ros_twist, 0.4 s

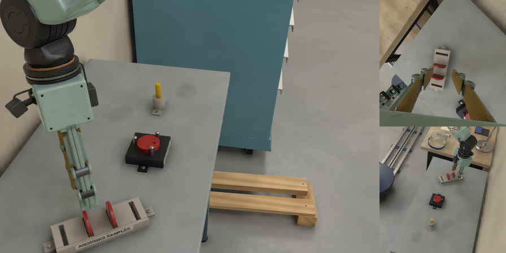R 940 -239 110, -10 13 -99, 59 -79 -17, 65. Camera 646 270 700, 12 -78 -62, -99 -17 1

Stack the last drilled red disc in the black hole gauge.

twist: {linear: {x: 0.008, y: 0.059, z: -0.059}, angular: {x: 0.02, y: 0.02, z: -0.06}}
gripper: {position: 0.065}
